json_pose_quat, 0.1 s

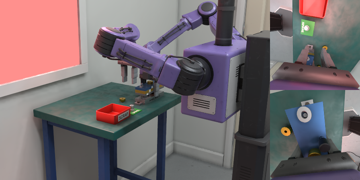R 464 -128 33, -1 0 -100, -100 -5 1, 61. L 480 17 126, 0 0 -100, 100 4 0, 42. Base. Camera -453 1236 538, 57 -77 -29, -80 -60 1
{"right": {"position": [0.464, -0.128, 0.033], "rotation": [0.003, 0.723, -0.691, -0.003], "gripper": 0.061}, "left": {"position": [0.480, 0.017, 0.126], "rotation": [0.001, -0.691, -0.723, 0.003], "gripper": 0.042}, "base": [0.000, 0.000, 0.000]}

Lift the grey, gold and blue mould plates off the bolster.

{"right": {"position": [0.464, -0.128, 0.077], "rotation": [0.000, 0.723, -0.690, 0.001], "gripper": 0.050}, "left": {"position": [0.478, 0.017, 0.127], "rotation": [0.000, -0.691, -0.723, 0.002]}}
